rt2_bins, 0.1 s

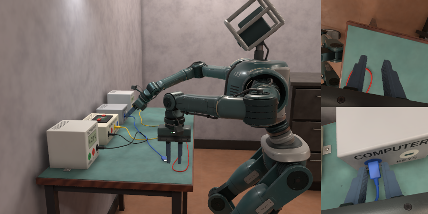R 667 -298 831, 70 1 -71, 0 -100 -2, 24. L 358 351 850, 0 1 -100, 100 1 0, 26. Base. Camera 286 1344 1280, 12 -96 -24, -99 -12 -1

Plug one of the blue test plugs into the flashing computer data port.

0 124 129 137 128 128 130 186 131 126 129 133 127 117 195 128 128 128
